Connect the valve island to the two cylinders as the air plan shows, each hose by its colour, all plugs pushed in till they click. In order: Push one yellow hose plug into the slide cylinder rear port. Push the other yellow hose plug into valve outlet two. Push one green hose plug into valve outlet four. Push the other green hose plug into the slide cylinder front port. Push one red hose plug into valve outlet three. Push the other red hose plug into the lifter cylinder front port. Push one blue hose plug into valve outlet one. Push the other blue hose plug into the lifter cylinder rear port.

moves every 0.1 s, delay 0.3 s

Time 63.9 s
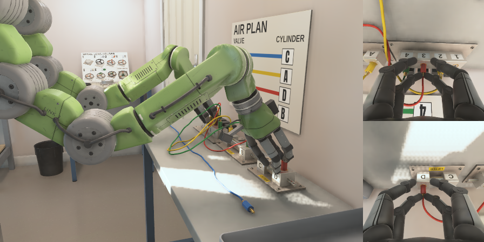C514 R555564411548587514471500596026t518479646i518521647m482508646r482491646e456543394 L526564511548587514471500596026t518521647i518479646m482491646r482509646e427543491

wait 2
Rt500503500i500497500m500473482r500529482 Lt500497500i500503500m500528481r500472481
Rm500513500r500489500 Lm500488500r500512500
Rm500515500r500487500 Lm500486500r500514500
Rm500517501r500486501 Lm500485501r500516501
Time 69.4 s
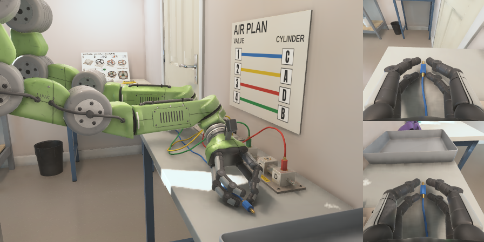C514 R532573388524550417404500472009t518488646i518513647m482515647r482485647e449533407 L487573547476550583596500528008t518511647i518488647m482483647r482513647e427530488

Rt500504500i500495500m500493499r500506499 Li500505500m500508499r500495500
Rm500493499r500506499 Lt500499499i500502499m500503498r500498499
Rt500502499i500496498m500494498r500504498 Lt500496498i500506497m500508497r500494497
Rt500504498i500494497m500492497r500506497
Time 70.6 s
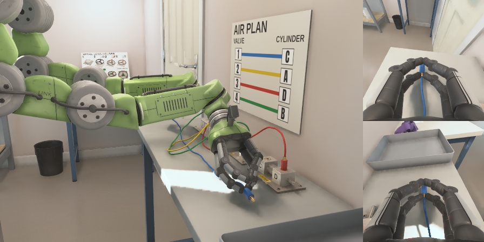C514 R533565390520558421402509482000t518496646i518505646m482510647r482493646e450530407 L489565547474557578592491537000t518504646i518494646m482489647r482506646e427527489

R505484517525520486500 L511484492486479475500
R504488517525520486500 L512488492486480475500
R504490518526520486500 L512490492486480474500e499493510
R505493518526520487500r500544463 L512493491486480475500
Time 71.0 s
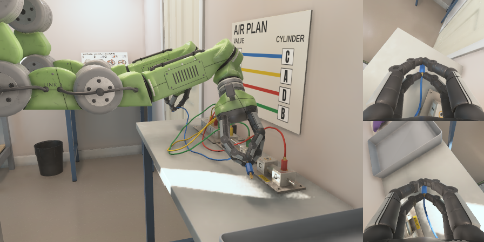C514 R535556397514580441406528517000t518496645i518505646m482510647r482493646e455521406 L493556543479579557570471565000t518503645i518494646m482489647r482506646e431522492

R506494519525520487500 L513495490486479475500
R507498520525520486500 L516497490486479474500
R509500521526520486500 L517499491486480474500
R510502522526520486500 L518502491486480475500
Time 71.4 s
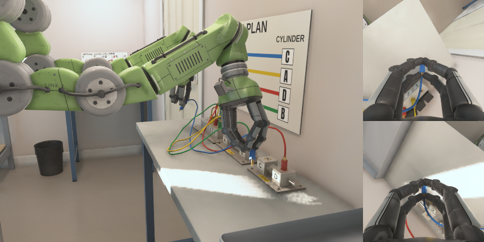C514 R537552406518594470423532555000t518496645i518505646m482510647r482493646e458522404 L499552539498593536535467588000t518503645i518494646m482489647r482506646e431520496

R511503523525520486500 L519504491486480475500
R512506523524519487500 L521506491487481475500
R513508521522516488500 L521508493489483478500
R514509517515512491500 L520509496492489484500
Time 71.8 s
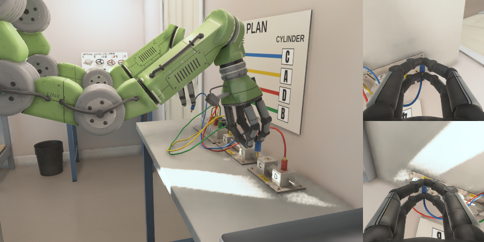C514 R542553416532595498449519584000t518496645i518505646m482510647r482493646e458531401 L508553535525595520496480598000t518503645i518494646m482489647r482506646e429529499

R513509512508507494500 L517509498495494491500
R509506506504502497500 L511507500
R505504502 L505504500500499498500
hold
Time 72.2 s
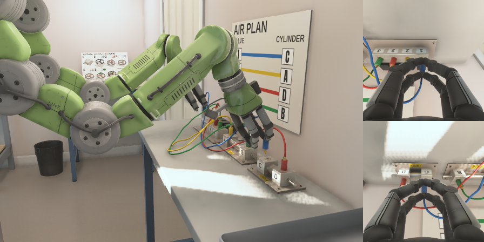C514 R549556426547587514471501596000t518496645i518505646m482510647r482493646e455541400 L519556532546587514471499596000t518503645i518494646m482489647r482506646e426539499

L499499500
hold
hold
hold
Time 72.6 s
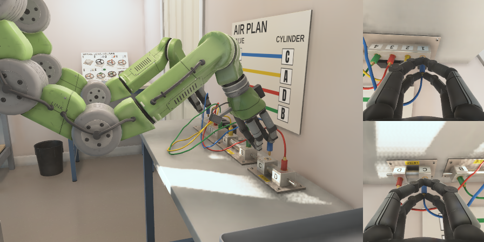C514 R551558426548587515471499596000t518496645i518505646m482510647r482493646e456541400 L520558532548587515470500595000t518503645i518494646m482489647r482506646e426539499

Lt500485490i500529481
Lt500518501i500491500
hold
Li500489501
Li500488502
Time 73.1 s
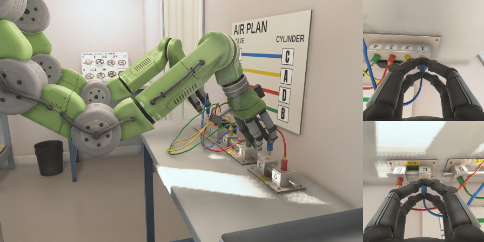C514 R551558426548587515471500596000t518496645i518505646m482510647r482493646e456541400 L520558532548587515470500596000t518505645i518495646m482489647r482506646e426540499

hold
hold
hold
hold
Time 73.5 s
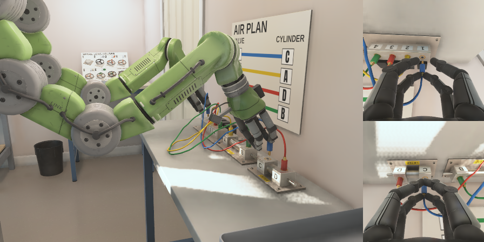C514 R551558426548587515471500596000t518496645i518505646m482510647r482493646e455541400 L520558532548587515470500596022t518521646i518483646m482489647r482506646e426540499

Rt500498498i500491493
Rt500482501i500509499
Rt500484501i500510500
Ri500513502
Ri500512502
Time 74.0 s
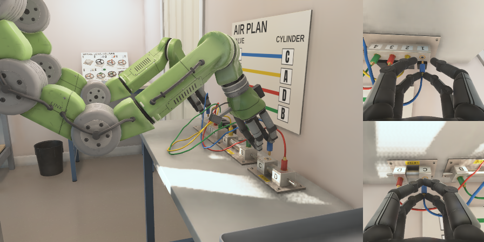C514 R551558426548587515471500596000t518493645i518504645m482510647r482493646e455541400 L520558532548587515470500596025t518521646i518479647m482489647r482506646e426540499

hold
hold
hold
hold
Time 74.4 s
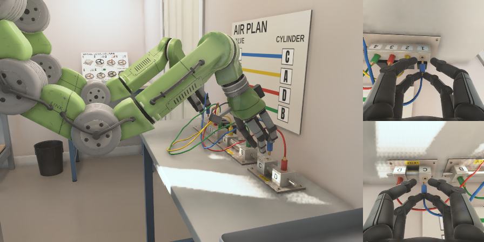C514 R551558426548587515471500596023t518479646i518518646m482510647r482493646e455541400 L520558532548587515470500596025t518521646i518479647m482489647r482506646e426540499

R497501501 L498501499500501502500
R495502502 L497503498499501503500
R496503502499501500500 L498503499
R497503501 L498503500500500501500
R498503500500500500500 L499503500
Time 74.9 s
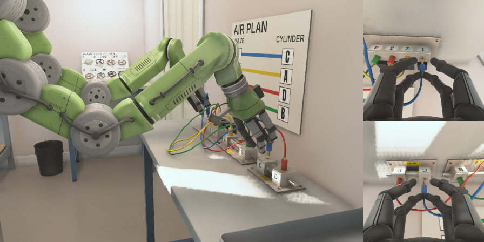C514 R550558427548587515471500596026t518479646i518521646m482510647r482493646e455542400 L520558532546588514471500596025t518521646i518479647m482489647r482506646e427539499

R500503500 L500504499
R501503500 L501503500
R502503500 L501503500
R500504500 L500503500
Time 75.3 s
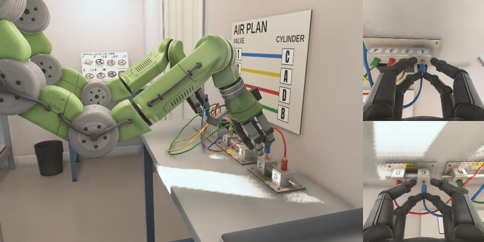C514 R549560427548587514471500596026t518479646i518521646m482510647r482493646e454542400 L520560532545588514471500596025t518521646i518479647m482489647r482506646e427539499

R499504500 L499504500
R498503500 L498504500
hold
hold
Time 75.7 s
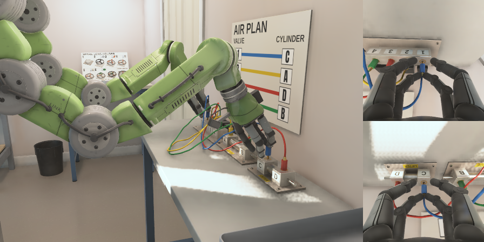C514 R550561427548587514471500596026t518479646i518521646m482510647r482493646e454543400 L520561532545588514471500596025t518521646i518479647m482489647r482506646e427540499

L500503500
hold
hold
hold
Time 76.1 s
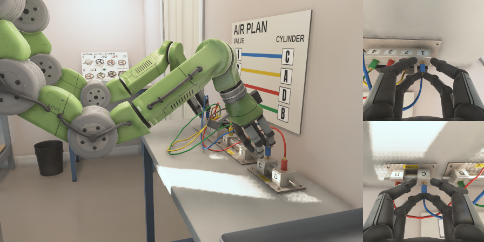C514 R550561427548586514471500596026t518479646i518521646m482510647r482493646e454543400 L520561532546588514471500596025t518521646i518479647m482489647r482506646e426540499

R499506500 L499506500
R499510500 L499510500
R499514500 L499514500
R500515500 L500516500
R500518500 L500519500
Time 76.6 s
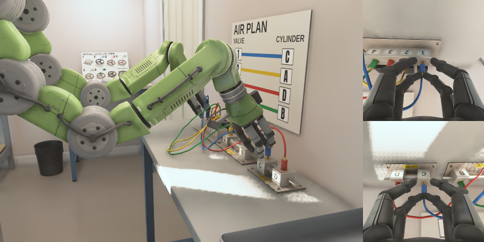C514 R550561427549586514471500596026t518479646i518521646m482510647r482493646e454543400 L520561532546588514471500596025t518521646i518479647m482489647r482506646e426540499

R500521500 L500522500
R501522500 L501520500
R501521501 L501522500
R501522501 L502523500
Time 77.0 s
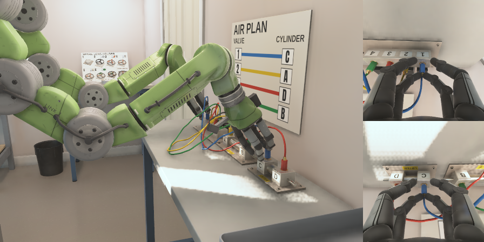C514 R550564427550585515471500596026t518479646i518521646m482510647r482493646e452544400 L520564532547587514471500596025t518521646i518479647m482489647r482506646e425541499

R501521501 L502522500
R500514500 L501515500
R500506500 L501507500
R500502500 L500503500
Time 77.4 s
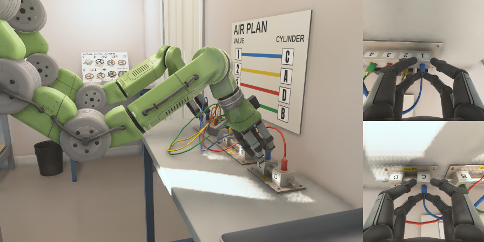C514 R550564427552584515471500596026t518479646i518521646m482510647r482492646e452545400 L520564532549586515471500596025t518521646i518479647m482489647r482506646e425542499

R499498500 L500499500
hold
R498498500 L499499500
hold
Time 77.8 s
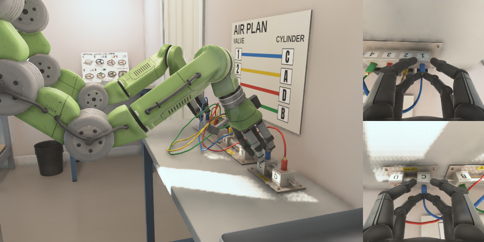C514 R550564427549586515471500596026t518479646i518521646m482510647r482493646e453544400 L520564532546588514471500596025t518521646i518479647m482489647r482506646e426541499

hold
Rt500503500i500497500m500492494r500507494 Lt500497500i500503499m500508494r500492493
Rm500512500r500485500 Li500503500m500490500r500517500
Rm500514499r500483499 Li500502500m500489500r500519500
